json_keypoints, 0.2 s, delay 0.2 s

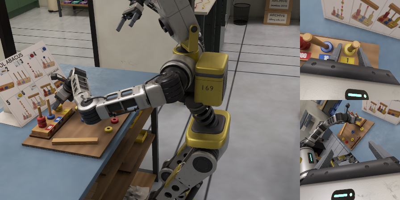R 408 -278 357, 20 79 -58, 77 -49 -40, 110. L 624 72 77, 61 -3 -79, -6 -100 0, 48. Base. Camera -242 1321 885, 28 -83 -48, -95 -30 -3
{"right": {"points": [383.9, -372.8, 426.7, 357.7, -246.3, 382.6, 458.3, -310.5, 330.8]}, "left": {"points": [550.1, 76.2, 172.0, 621.9, 38.0, 77.4, 625.9, 106.1, 77.4]}, "base": [0.0, 0.0, 0.000]}

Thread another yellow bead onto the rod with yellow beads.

{"left": {"points": [535.5, 78.4, 180.5, 606.5, 37.6, 85.9, 611.8, 108.3, 86.0]}}
